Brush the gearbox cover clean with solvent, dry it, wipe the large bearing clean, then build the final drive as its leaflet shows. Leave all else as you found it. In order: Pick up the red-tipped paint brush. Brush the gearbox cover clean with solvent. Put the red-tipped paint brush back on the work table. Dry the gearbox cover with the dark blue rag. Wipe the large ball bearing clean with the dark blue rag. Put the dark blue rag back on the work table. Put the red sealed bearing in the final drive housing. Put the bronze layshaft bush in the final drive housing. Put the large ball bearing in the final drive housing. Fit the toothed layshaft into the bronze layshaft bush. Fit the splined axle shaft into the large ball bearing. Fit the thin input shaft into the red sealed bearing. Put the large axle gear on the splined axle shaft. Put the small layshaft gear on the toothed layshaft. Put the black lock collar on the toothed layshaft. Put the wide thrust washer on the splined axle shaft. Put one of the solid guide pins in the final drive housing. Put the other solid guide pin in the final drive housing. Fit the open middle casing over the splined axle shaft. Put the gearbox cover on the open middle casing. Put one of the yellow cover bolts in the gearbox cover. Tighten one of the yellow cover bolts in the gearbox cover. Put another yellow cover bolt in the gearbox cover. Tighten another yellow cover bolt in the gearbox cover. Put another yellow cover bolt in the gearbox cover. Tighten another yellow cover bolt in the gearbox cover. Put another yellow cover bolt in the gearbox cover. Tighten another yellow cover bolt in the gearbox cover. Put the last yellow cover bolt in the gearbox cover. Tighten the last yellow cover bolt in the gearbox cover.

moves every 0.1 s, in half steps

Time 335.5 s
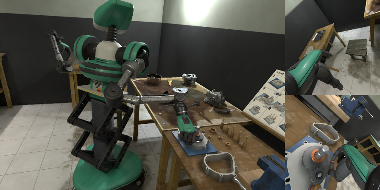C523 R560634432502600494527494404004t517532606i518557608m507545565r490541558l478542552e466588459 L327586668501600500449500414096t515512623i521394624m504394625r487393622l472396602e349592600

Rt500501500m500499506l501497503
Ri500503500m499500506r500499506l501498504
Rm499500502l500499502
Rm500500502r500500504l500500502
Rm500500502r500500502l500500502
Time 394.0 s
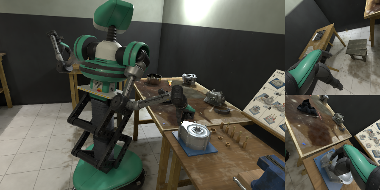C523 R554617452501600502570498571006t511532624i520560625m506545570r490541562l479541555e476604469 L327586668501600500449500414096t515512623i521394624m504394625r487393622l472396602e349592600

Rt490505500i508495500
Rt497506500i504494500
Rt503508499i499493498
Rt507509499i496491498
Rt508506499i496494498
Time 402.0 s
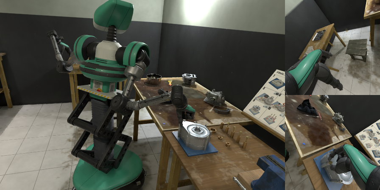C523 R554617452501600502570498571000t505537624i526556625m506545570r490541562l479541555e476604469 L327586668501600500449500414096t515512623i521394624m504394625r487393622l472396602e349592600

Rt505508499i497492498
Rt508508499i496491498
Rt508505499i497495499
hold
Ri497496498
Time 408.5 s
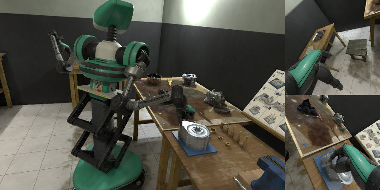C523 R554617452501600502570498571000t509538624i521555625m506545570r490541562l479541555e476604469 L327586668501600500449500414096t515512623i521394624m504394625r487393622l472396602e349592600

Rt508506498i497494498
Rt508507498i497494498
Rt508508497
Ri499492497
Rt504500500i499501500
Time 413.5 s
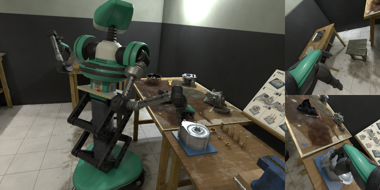C523 R554617452501600502570498571003t508534624i524559625m506545570r490541562l479541555e475604469 L327586668501600500449500414096t515512623i521394624m504394625r487393622l472396602e349592600

Rt496506500i503494500
Rt503508499i499493498
Rt507509499i496491498
Rt508506499i496494498
hold
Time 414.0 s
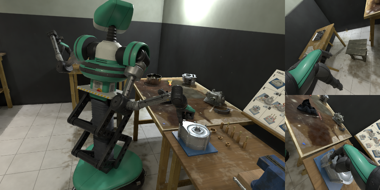C523 R554617452501600502570498571000t508539624i523553625m506545570r490541562l479541555e475604469 L327586668501600500449500414096t515512623i521394624m504394625r487393622l472396602e349592600

Rt507505499i497496498
Rt507505499
Rt508506498i497495498
Ri497494497
Rt508507497i497494497
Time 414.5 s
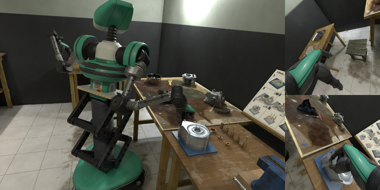C523 R554617452501600502570498571000t511537624i519556625m506545570r490541562l479541555e476604469 L327586668501600500449500414096t515512623i521394624m504394625r487393622l472396602e349592600

Rt508508497i498493497
hold
Rt504500500i499500500
Rt503497500i499503500
Rt502495500i499505500
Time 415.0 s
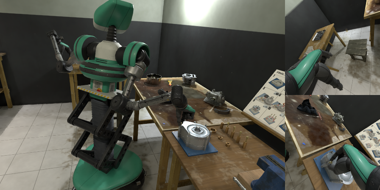C523 R554617452501600502570498571003t516534624i516559625m506545570r490541562l479541555e476604469 L327586668501600500449500414096t515512623i521394624m504394625r487393622l472396602e349592600

Rt499496500i500503500
Rt494499500i504501500
Rt490503500i508498500
Rt490505500i510496500
Rt494506499i506495499
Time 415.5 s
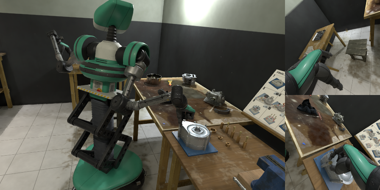C523 R554617452501600502570498571002t506535624i525558625m506545570r490541562l479541555e475604469 L327586668501600500449500414096t515512623i521394624m504394625r487393622l472396602e349592600

Rt501507499i501493499
Rt506508499i496492498
Rt507508499i495491498
Rt507505500i497495499
Rt507504499i498496498
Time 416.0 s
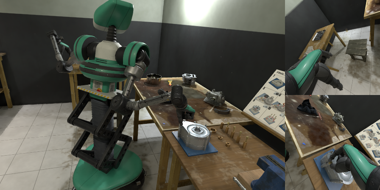C523 R554617452501600502570498571000t508539624i523553625m506545570r490541562l479541555e475604469 L327586668501600500449500414096t515512623i521394624m504394625r487393622l472396602e349592600

Rt508505499i498496498
Rt508505498i497495497
Rt508506498i497495498
Ri497494497
Rt508507497i497493497
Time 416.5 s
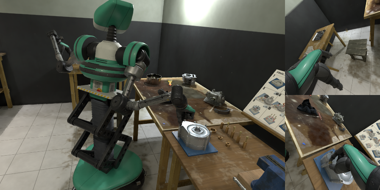C523 R554617452501600502570498571000t512537624i519556625m506545570r490541562l479541555e476604469 L327586668501600500449500414096t515512623i521394624m504394625r487393622l472396602e349592600

Rt507508497
hold
R500500500t503499500i499502500
Rt503496500i499505500
Rt501496500
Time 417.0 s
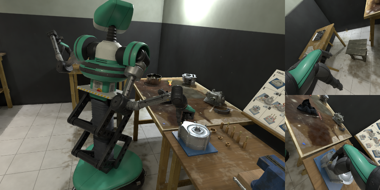C523 R554617452501600502570498571004t516534624i516559625m506545570r490541562l479541555e475605469 L327586668501600500449500414096t515512623i521394624m504394625r487393622l472396602e349592600

Rt497497500i503503500
Rt492500500i508499500
Rt489504500i510496500
Rt492506500i507494500
Rt498507499i502494499
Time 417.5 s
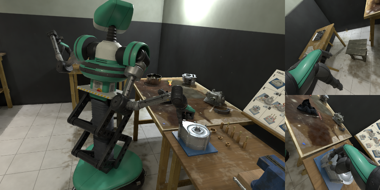C523 R554617452501600502570498571000t505536624i526556625m506545570r490541562l479541555e475605469 L327586668501600500449500414096t515512623i521394624m504394625r487393622l472396602e349592600

Rt504508499i497493498
Rt507508499i496492498
R500500500t508505500i497495499
Rt507505499i497496499
Rt507505499
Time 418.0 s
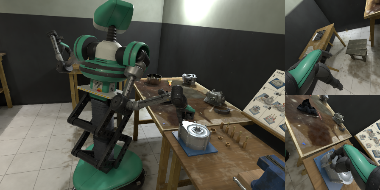C523 R554617452501600502570498571000t508539624i522554625m506545570r490541562l479541555e475605469 L327586668501600500449500414096t515512623i521394624m504394625r487393622l472396602e349592600

Rt507505498i497495498
Rt508506498i497495498
hold
Rt508507497i497494497
Rt508508497
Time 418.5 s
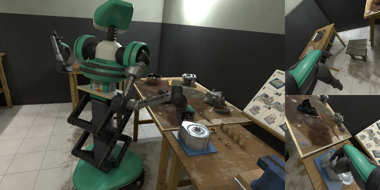C523 R554617452501600502570498571000t512536624i518556625m506545570r490541562l479541555e475605469 L327586668501600500449500414096t515512623i521394624m504394625r487393622l472396602e349592600

hold
Rt504500500i499501500
Rt503497500i499504500
Rt502496500i499505500
Rt498497500i501503500
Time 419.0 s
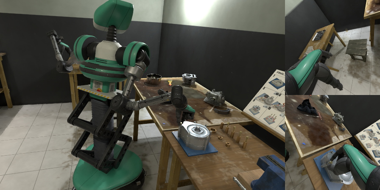C523 R554617452501600502570498571005t517533624i516560625m506545570r490541562l479541555e475605469 L327586668501600500449500414096t515512623i521394624m504394625r487393622l472396602e349592600

Rt493499500i506501500
Rt489503500i509497500
Rt490505500i509495500
Rt496506500i505494500
Rt502507499i499493499
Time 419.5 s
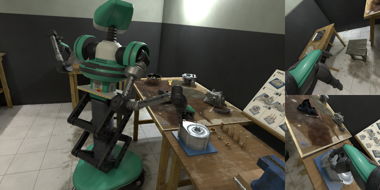C523 R554617452501600502570498571000t505537624i527556625m506545570r490541562l479541555e475605469 L327586668501600500449500414096t515512623i521394624m504394625r487393622l472396602e349592600

Rt507509499i496492498
Rt507508498i495492497
Rt507505499i497496498
Rt507504499
Rt508505499i498496498
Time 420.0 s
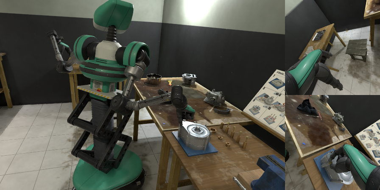C523 R554617452501600502570498571000t508539624i522554625m506545570r490541562l479541555e475605469 L327586668501600500449500414096t515512623i521394624m504394625r487393622l472396602e349592600

Ri497495498
Rt508506498i497495498
Rt508507497i497494497
Rt508507497i497493497
hold
